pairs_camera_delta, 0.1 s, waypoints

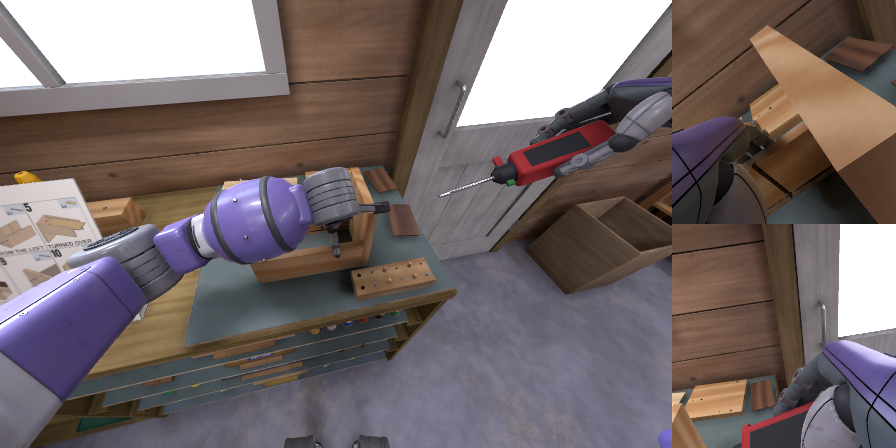R 295 -104 310, -63 42 65, 18 -74 65, 33, tips -5 21 121, 21 65 124, 5 72 125, -12 79 122. L -12 10 535, -1 65 76, 19 74 -64, 96, tips 15 30 112, 21 -123 113, 4 -122 115, -13 -121 113. Base. Head 0 49. Camera 501, 0 -66 -75

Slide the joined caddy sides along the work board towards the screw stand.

R: position x=+0 y=+0 z=+0 rotation rx=+0.0 ry=+0.0 rz=+0.2 grip=-14 thumb thumb_x=+13 thumb_y=+33 thumb_z=-8 index index_x=+0 index_y=-15 index_z=-5 middle middle_x=+0 middle_y=-15 middle_z=-5 ring ring_x=+0 ring_y=-4 ring_z=+0 | L: position x=+30 y=-3 z=+5 rotation rx=+0.0 ry=-0.1 rz=-0.5 thumb thumb_x=-1 thumb_y=-7 thumb_z=+4 index index_x=+0 index_y=+7 index_z=+3 middle middle_x=+1 middle_y=+6 middle_z=+2 ring ring_x=+0 ring_y=+9 ring_z=+4 | base forward=+0 left=+0 turn_left=+0.0 | head pan=-0.2 tilt=-0.2
